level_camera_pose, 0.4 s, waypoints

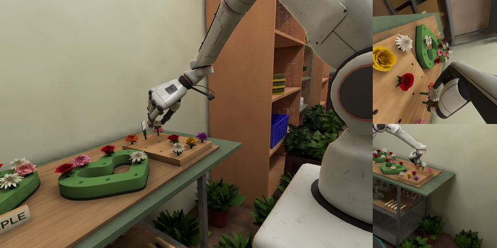R -134 191 839, -45 78 43, -69 1 -73, 23, tips 21 35 176, 22 96 177, 9 62 92, -14 58 82, -30 58 74. Base. Camera 318, -1 24 97, 100 6 0
R467548460455578543431501427023t500500500i500500500m500500500r500500500l500500500 B500500500

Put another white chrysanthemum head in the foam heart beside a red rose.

R452546439445579528455500411008t501510498i501491498m500502498r500502498l500501498
